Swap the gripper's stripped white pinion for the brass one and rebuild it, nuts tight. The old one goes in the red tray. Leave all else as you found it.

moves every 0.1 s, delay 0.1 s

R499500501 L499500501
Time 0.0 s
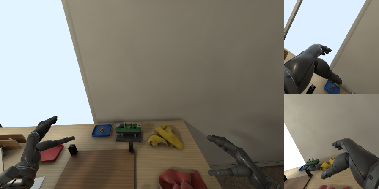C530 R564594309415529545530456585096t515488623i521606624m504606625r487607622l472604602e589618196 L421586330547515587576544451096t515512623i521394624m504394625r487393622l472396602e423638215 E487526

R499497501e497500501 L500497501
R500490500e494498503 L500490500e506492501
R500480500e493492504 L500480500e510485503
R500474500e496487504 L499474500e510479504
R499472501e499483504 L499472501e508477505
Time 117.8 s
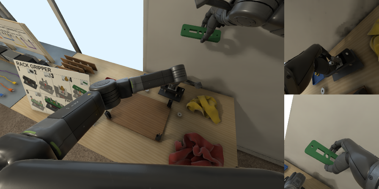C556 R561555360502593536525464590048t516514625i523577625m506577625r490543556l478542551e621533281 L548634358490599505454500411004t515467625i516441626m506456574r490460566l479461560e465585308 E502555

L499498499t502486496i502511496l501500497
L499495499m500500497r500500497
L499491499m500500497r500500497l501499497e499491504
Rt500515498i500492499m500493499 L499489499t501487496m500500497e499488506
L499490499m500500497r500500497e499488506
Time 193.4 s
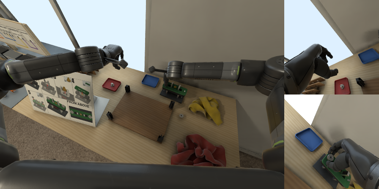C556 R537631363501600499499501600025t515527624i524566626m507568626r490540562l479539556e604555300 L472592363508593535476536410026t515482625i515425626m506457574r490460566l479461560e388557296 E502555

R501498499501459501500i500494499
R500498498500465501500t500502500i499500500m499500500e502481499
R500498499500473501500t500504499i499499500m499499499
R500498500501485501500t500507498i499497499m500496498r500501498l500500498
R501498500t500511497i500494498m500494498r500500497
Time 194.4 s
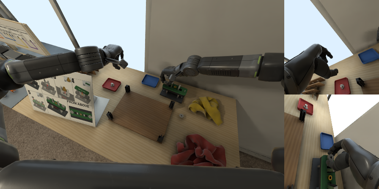C556 R537631363500600500441500581018t516530624i524562625m506564625r490540561l479540555e606548299 L472592363508593535476536410026t515482625i515425626m506457574r490460566l479461560e388557297 E502555

R501498500500535500500t499512497i499495499m500495498l500500498
R501498500500542500500r500501497l500501498
R500499500501550500500m500494498l500501498
R500498500501555500500e469514519
R501498499500557499500t501510497r499501499l500501498
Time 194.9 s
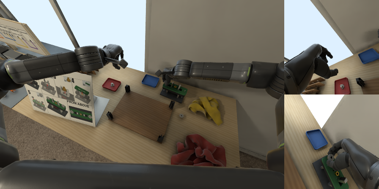C556 R537631363499600500508500600017t514531624i524561625m507565625r491541558l479541552e600558302 L472592363508593535476536410026t515482625i515425626m506457574r490460566l479461560e388557296 E502555

R501498499500556499500e457510522
R501499499500556499500t501509498i499496499m499494498
R501498498500555499500t500504499i500498499m500498499l500500501
R501498498500553500500t500499500i500501500m500501500r501499500l500499501e457513512
R500499497499521500500t500499500i500501500
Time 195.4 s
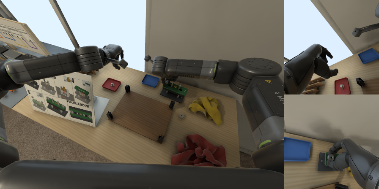C556 R537631363500600501587500550018t514531624i524562625m507566626r490542557l478541551e579565310 L473592362508593535476536410026t515482625i515425626m506457574r490460566l479461560e388557296 E502555

R501499497500480500500t500498500i500502500m500501500
R502499497500452500500t500497500i500502500m500501500e537487490
R502499498500444500500t500497500m500502500
R501499499500443500500i499501500e542485483
R500499499500443500500m500500499
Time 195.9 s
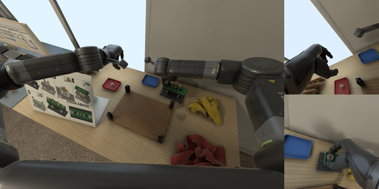C556 R537631363500600500554500584025t514527624i524566626m507569626r491541557l478541552e594560306 L473592362508593535476536410026t515482625i515425626m506457574r490460566l479461560e388557297 E502555

R500499499500444500500t500499500i500502500r500500502l501500501e537487479
R501499499500444500500t501502500i500497499m499497499r499499509l501498508
R501498499500450501500t501505500i500494499m499495500r499500509e523482485
R501498499501459501500i500494500l500499506e510480494
R500498499500464501500t501504500i500501500m500499500
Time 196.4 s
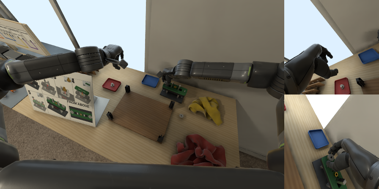C556 R537631363501600499466501594020t515529624i524563625m506566625r490540565l479539559e606552298 L472593363508593535476536410026t515482625i515425626m506457574r490460566l479461560e388557297 E502555

R500498499500480501500i500500499
R500498500501506501500t500506498i499498499m500497499r500500498l500501498e504517496
R500499500501527501500t500511496i499495498m500495498r500500497l501500497e505533494
R501499500501539501500i499496499l501501497
R501499500500548500500t501511497i500495499m500494498r500500497l501501497
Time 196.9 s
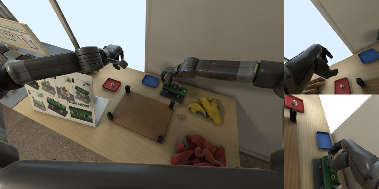C556 R537631363500600500466500594017t515531624i523562624m506565625r490540564l479539558e607558297 L472593363508593535476536410026t515482625i515425626m506457574r490460566l479461560e388557297 E502555

R500498500500554499500r500500497
R500498500500556499500t500509498l500500498
R501499499501556500500r500500497l500500498e460512521
R501499499500556500500e456508521
R501498499500556499500t501506498i499498499m500497499r500500499e452506520
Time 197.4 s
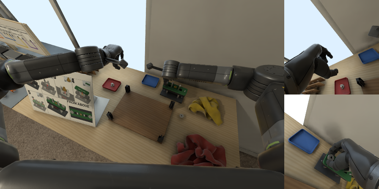C556 R537631363499600501555500583017t515531624i524561625m507565625r490540560l479540554e590566306 L473592363508593535476536410026t515482625i515425626m506457574r490460566l479461560e388557296 E502555

R500498498499556499500t500501500i500499500m500499500r500500501l500500501
R500498497500536499500t500499500i500501500m500501500
R500499497500495500500t500498500i500501500m500501500
R501499498500460500500t500497500i500502500m500501500r500500501e531488492
R502499498500445500500
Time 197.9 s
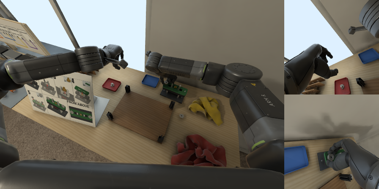C556 R537631363500600500587500550021t516530624i524564625m507567626r490540561l478540555e584567308 L473592362508593535476536410026t515482625i515425626m506457574r490460566l479461560e388557296 E502555

R502499498500443500500m500501499
R501499499500443500500i500500499m500500499e544486480
R500499499500444500500
R500499499500444500500t500499500i500502500r500500502l500500502e536485479
R501499498500447501500t499504501i499497501m499496501r500500505l501499505
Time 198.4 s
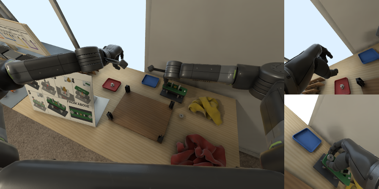C556 R537631363501600500507500600024t516528624i524565625m507568625r490540561l478540555e603560300 L472593363508593535476536410026t515482625i515425626m506457574r490460566l479461560e388557296 E502555

R501498499500454501500t499504501i499497501e517478490
R501498499500462501500t500505500i500495500m499495500
R500498500500468501500t500502499i500494499m500500499
R500498500501481501500t500505499i500498500m500498499
Rt499509498i499497499m500496499r500500499l500500499
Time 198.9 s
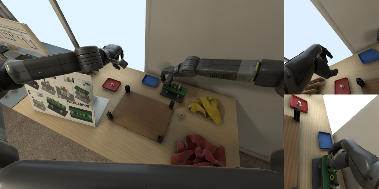C556 R537631363501600499441501581019t516529625i524561626m506565625r490540566l479539560e608552297 L472592363508593535476536410026t515482625i515425626m506457574r490460566l479461560e388557296 E502555

Rt500515496i499496498m500494498r500500497l500500497
R501498500t499516495i499495498m500494498
Rt499515496r500500497l501500497
R500499500500511500500t499514496r500500497l501501497
R500499500500526500500
